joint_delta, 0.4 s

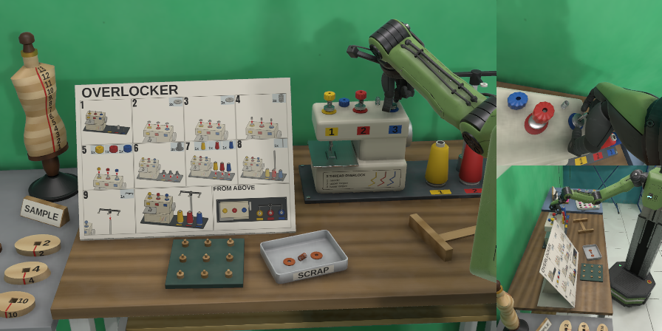R joints 41 42 70 -97 58, 539 -583 203, 0 0 -100, 13 -99 0, 22, tips 17 21 106, 16 73 108, 6 44 74, -10 41 65. Torso joints 770. Base. Camera -72 757 856, 54 -69 -48, -80 -60 -3

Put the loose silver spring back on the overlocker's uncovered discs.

R509503508485493500t500500500i500500500m500500500r500500501 B500500500
